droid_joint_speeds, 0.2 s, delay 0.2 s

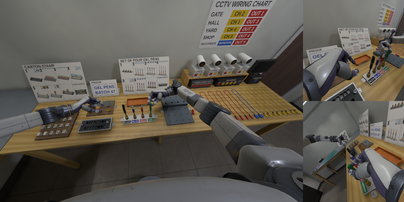R joints 56 19 -62 38 139 -89 -26, 548 -57 150, -79 56 -24, 57 82 5, 4, tips 16 33 124, 16 59 126, 7 44 69, -10 41 61, -22 40 55. L joints 93 71 -127 100 21 23 99, 533 249 175, 3 -73 -68, -92 24 -30, 10, tips 15 -29 124, 15 -64 125, 7 -44 74, -10 -40 66, -21 -39 60. Torso joints 727. Base. Head -7 49. Camera 128 -9 656, 66 -8 -75, -12 -99 0

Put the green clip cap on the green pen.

[0.00, 0.00, 0.00, 0.00, 0.00, 0.00, 0.00, 0.84, -0.003, -0.030, 0.001, -0.005, 0.039, -0.004, 0.000, 0.000, 0.000, 0.000, -0.001, 0.005, 0.000, 0.000, 0.000, 0.00, 0.00, 0.00, 0.00, 0.00, 0.00, 0.00, 0.89, 0.000, 0.000, 0.000, 0.000, 0.000, 0.000, 0.000, 0.000, 0.000, 0.000, 0.000, 0.000, 0.000, 0.000, 0.000, 0.000, 0.000, 0.000, 0.00, 0.00, 0.00]
